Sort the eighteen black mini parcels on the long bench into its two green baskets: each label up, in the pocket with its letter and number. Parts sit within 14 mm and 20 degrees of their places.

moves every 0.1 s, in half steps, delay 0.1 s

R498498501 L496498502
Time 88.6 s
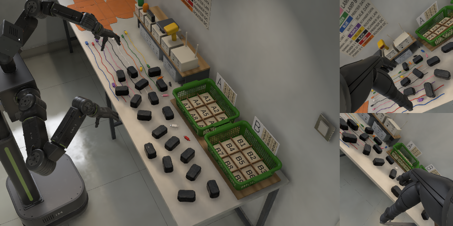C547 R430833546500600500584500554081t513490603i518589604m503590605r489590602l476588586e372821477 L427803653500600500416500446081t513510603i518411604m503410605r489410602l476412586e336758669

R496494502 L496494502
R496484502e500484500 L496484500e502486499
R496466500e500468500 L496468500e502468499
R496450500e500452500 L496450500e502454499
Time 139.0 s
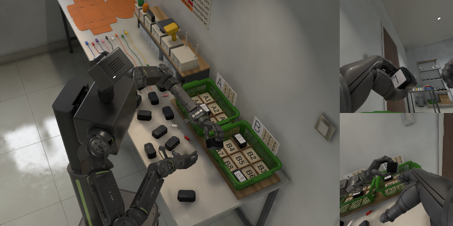C547 R518835505503559581600497499081t513489603i518591603m504591605r490592601l476589585e465813400 L557834522519537409443579521042t514489604i518435605m503434605r489435602l477436592e491822623

R443522565445442490500e601446539 L536532623537450528500
R451520559452438493500e601432545 L531534630532454527500
R458518553455434496500 L526534635529456526500t499481496m501505499
R462518549459432499500 L522534639526458525500
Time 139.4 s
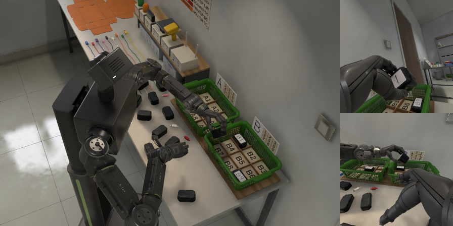C547 R509840515482581556593496536081t512488603i518590603m504591605r490592602l476589585e483803408 L564841545533559426425564517042t513489604i518435605m503434605r489435602l477436592e476822629

R466520547463430499500 L517534639525460523500
R466522547469428496500 L510530643525460523500
R461526547475428490500 L503526642525458523500
R457532547481426485500 L495522644527456522500
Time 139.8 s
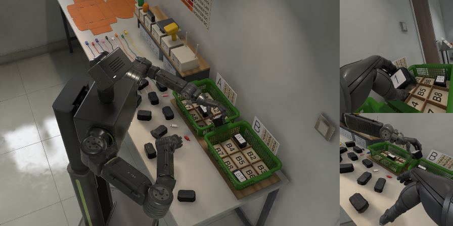C547 R502845523467591526570505572081t512488603i518590603m504591605r490592602l476589585e497790421 L566847570539574445413550506042t513489604i518435605m504434605r489434602l477436592e464821632

R452538547486426482500e551468586 L490518644527456522500
R450542548493426477500e544480586 L486514644527456522500
R448544547496426475500 L484514645528456524500
R447546545500426473500 L480512645530454523500
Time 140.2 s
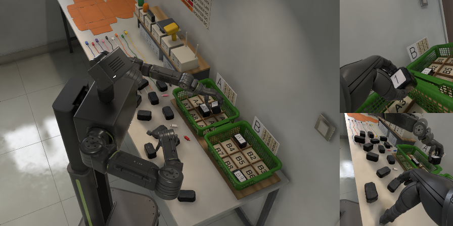C547 R494852531472596505531504595081t512488603i518590603m504591605r490592602l476589585e505786435 L564850596538587468408537490042t513489604i518435605m504434605r489434602l477436592e455820632

R446548543502428474500 L479510643530454523500e479494502
R448548542504428473500 L476508638530454523500
R448548540506430472500e512538568 L476506633527456522500t498481497r501502500l501502500
R453544535508438476500e502562548 L478506619523462519500
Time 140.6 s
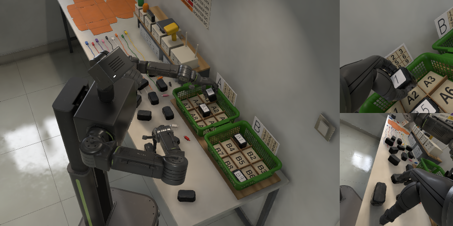C547 R485861539487599498488501599081t512488603i518590603m504591605r490592602l476589585e509788450 L560853622530595493408527471042t513489604i518435605m504434605r489434602l477436592e451819632

R459538530507448478500e494578532 L479504600522468516500
R468528521505460484500e490570521 L483502576518476513500
R476520515504472487500e489556514 L487500554513482509500
R486510507504484494500e492534506 L491500531507488505500
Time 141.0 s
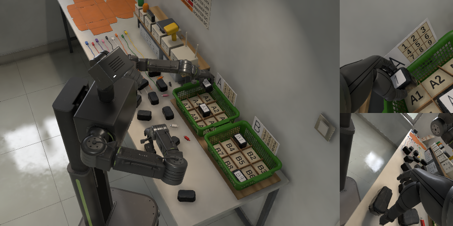C547 R480867543498600499461500592081t512488603i518590603m504591605r490592602l476589585e507800454 L557854637522597507411523460042t512489604i518435605m504434605r490434602l478436592e452818633

hold
Lt500480497l501501500
hold
hold
hold
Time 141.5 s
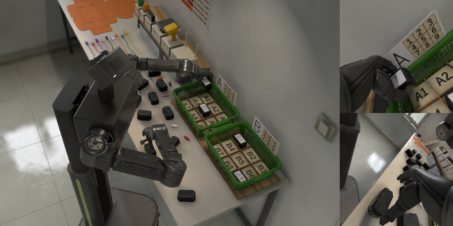C547 R479868544499600500459500591081t512488603i518590603m504591605r490592602l476589585e507802454 L557854639520598509412522458042t512489605i518435605m504434605r490434602l478435592e452817633

hold
R496500497
hold
Lt501480496l500501500
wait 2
R496514497e493524499 L500512500502500499500
R498534496499502498500e484548495 L500530500
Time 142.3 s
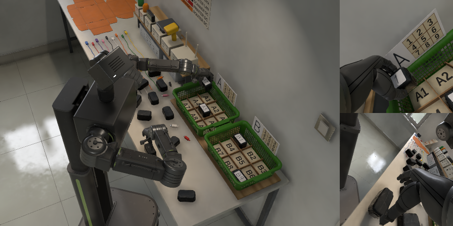C547 R479868544499600500459500591081t512488603i518590603m504591605r490592602l476589585e507803454 L557854639520598509412522458042t513489604i518435605m504434605r490434602l478435592e452818633

R498560496e478564496 L502556499503500496500
R499576498e479558502 L504574498504500494500
R497576499500502500500e481548507 L504588498
R497560499t500503501i500500501m500496500r500496500l500497502e486534507 L502590499
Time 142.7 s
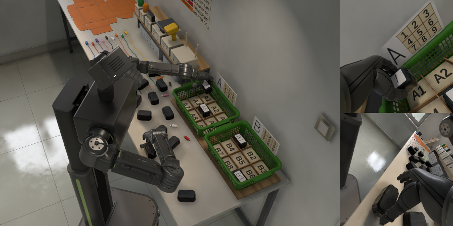C547 R479879543500600499460500591081t512488603i518590603m504591605r490592602l476589585e503813454 L558864639522597511413525458042t513489604i518435605m504434605r490434602l478435592e452823630

R497538499t500509502i500494502m500491500r500491500l500493504e491520505 L499576498501500497500
R499518498t500512502i500490502m500488500r500489500l500490505 L497556499t501485498i499507499m500504500r500502500
R496506497i500490501m500487500r500487500l500491504 L496532497t500495500i500503500m500501500r500501500
Rt500502501i500498501m500499501r500495500l500496502 L497514499t500501500i500499500m500499500r500499500l500499500
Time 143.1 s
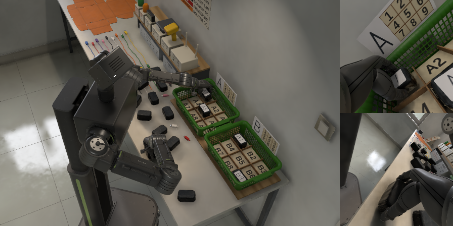C547 R479885543500600500460500592076t513495604i517584605m504583605r490582602l476581589e502816454 L558877639523597511413526458042t514489604i517434605m504434606r490434602l478436592e453828627

Rt500510502i500498501m500499501r500498501 Lt499501500r500498500l500498500
R499498498t500520503i500495502m500499501r500498501 L497498499t500501500i500498500m500498500r500497500l500497500
R497484499t500525502i500491502m500496500r500498501 L496484497t500502500i500498500m500497500r500497500l500497500
R497466499t500522502m500494500 L494466496t500503500i500496500m500497500r500497500l500496500
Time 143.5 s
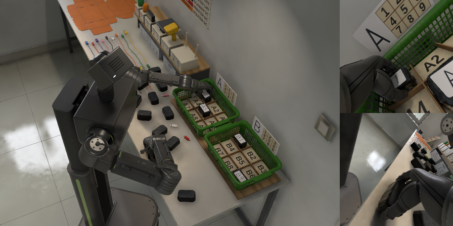C547 R479885543500600499460500592075t513496605i518584605m503583606r489581602l476579590e502816454 L558879639524597511413526458046t513491605i518432606m504432605r490432602l478433592e453829627

R499440498502502499500t499519501i499489502 L491438496i500497500
R503416496505506502500m500493500r501497500 L487418488499502498500l500497500
R515390490514518506500 L491402464492508493500t499500500r500499500l500497500
R529372483523530511500 L498398434486514487500
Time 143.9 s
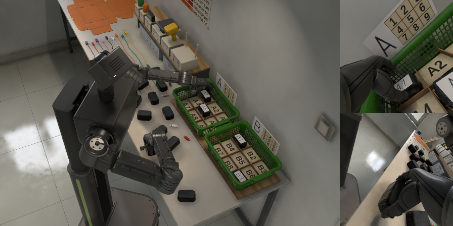C547 R480874543499600501462499593074t513497605i517584605m503583605r489582602l476579590e504810450 L557868638524596511413527459051t513493605i518429606m504430605r490430602l477429592e450824629

R542360476531542513500 L504404402478520480500t500499500e486486507
R547356474535548516500 L512412382473524473500t500502500i500497500m500496500r500496500l500499500e491500500
R548356471538552517500 L513422372467526470500t500507500i500492500m500492500r500492500l500495499e496510493
R550356470540554518500 L515428367466528468500m500492500e503518487
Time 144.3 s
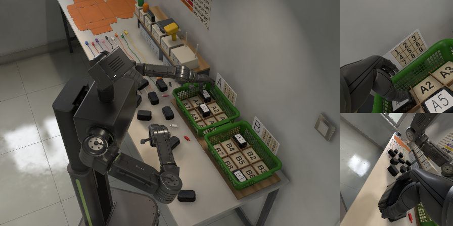C547 R487850540494598520487479597074t513497605i517584605m503583605r489582602l476579590e500806433 L559851621537593495412533465054t513494605i518428606m504428605r490427602l477427592e448823630

R552362469545554518500 L513436363464530469500l500496499
R552372466548554518500 L510442360461532468500l500497499
R552390462551554521500 L505454356458536470500
R552408460554552522500 L501466353454538472500
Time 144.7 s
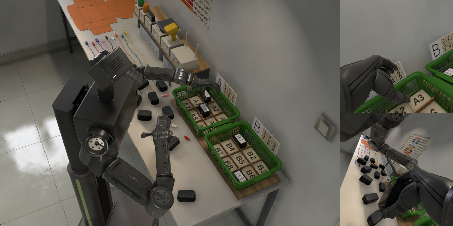C547 R496825535495588547522455587074t513497605i517584605m503583605r489582602l476579590e491809419 L562840596550581469414542473066t513500605i518421606m504421605r490421602l477421590e449828626

R548434458558548522500 L494486352451542474500
R547456456560544521500 L487502352447544475500
R547480447563540522500 L478516352445548481500
R550498436565538521500 L472522353445550485500
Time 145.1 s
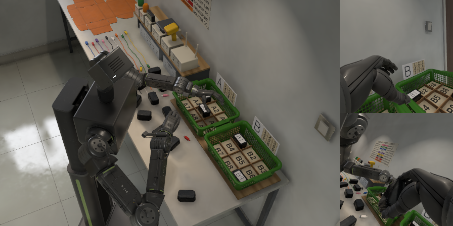C547 R506813529502567575550435557074t513497605i517584605m503583605r489582602l476579590e475824413 L561837569549559436415549481066t513500605i518421606m504421605r490421602l477420590e453832624

R557516415564536524500 L467516353448552491500
R565528395563534526500 L466506354452554493500
R572536378557530529500 L467492355456554498500e623470504
R574540368553526529500 L466482358460556500500e627482485
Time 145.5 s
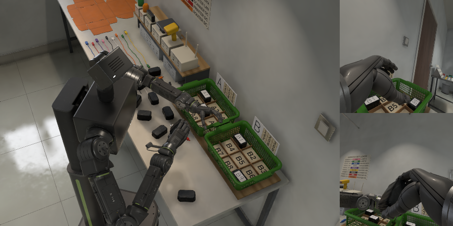C547 R516814514511536593569430518074t513497605i517584605m503583605r489582602l476579590e455831408 L556839542527532409414550492066t513500605i518421606m504421605r490421602l477420590e470828626

R573540366548522527500 L466472363463556503500
R569540371542520526500 L468468366468554503500
R560534384536516522500 L470466380472548503500
R548530401530512519500 L472468397479542502500
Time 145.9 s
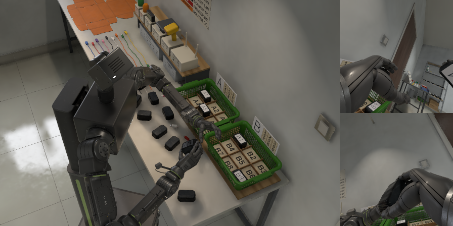C547 R530820492520511597580441491074t512497605i517584605m503583605r489582602l476579590e450824401 L550833517496511401414550509066t513500605i518421606m504421605r490421602l477420590e490828619

R536522425520508512500 L478472421486534503500
R525518447513506509500 L483480446490524503500
R514510470507504505500 L491488469494514501500
hold
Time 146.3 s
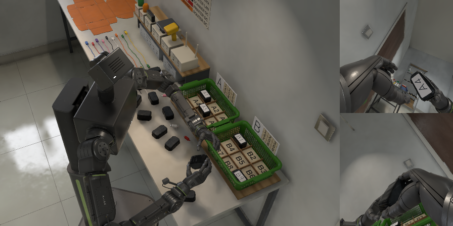C547 R536824479524501597584449480074t512497605i517584605m503583605r489582602l476579590e449821399 L546829504477501403415549520066t513500605i518421606m504421605r490421602l477420590e499829612

hold
hold
L498498501
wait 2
R497498504
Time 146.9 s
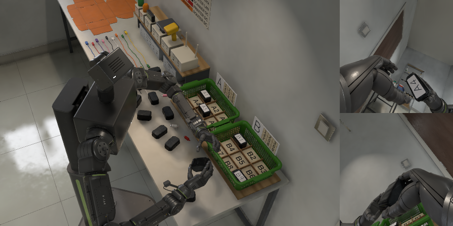C547 R537824478524500597584450479074t512497605i517584605m503583605r489582602l476579590e449821399 L545828503476500403416550521066t513500605i518421606m504421605r490421602l477420590e499829612

hold
hold
hold
R497500504499500494500 L497498499503500505500t500498500i500502500m500502500r500502500l500501501
R499502507497500486500 L496498497504500512500t500496500i500501500m500501500
